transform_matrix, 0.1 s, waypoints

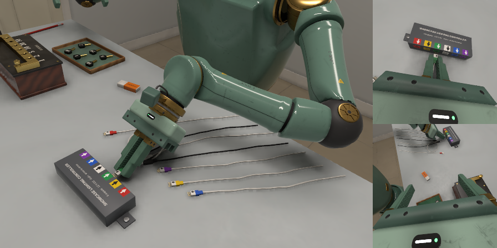R 471 -193 197, 20 74 -64, 98 -19 9, 110. L 646 192 22, 76 0 -65, 0 -100 0, 9. Camera 870 523 442, -60 -51 -62, -69 72 7
right matrix: 0.050 0.978 0.201 0.471 0.647 -0.185 0.740 -0.193 0.761 0.093 -0.642 0.197; gripper: 0.110
left matrix: 0.654 0.001 0.756 0.646 0.004 -1.000 -0.001 0.192 0.756 0.004 -0.654 0.022; gripper: 0.009

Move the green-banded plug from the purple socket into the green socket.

right matrix: 0.049 0.978 0.201 0.471 0.647 -0.185 0.740 -0.193 0.761 0.094 -0.642 0.197
left matrix: 0.662 0.000 0.750 0.652 0.002 -1.000 -0.002 0.191 0.750 0.003 -0.662 0.022; gripper: 0.000
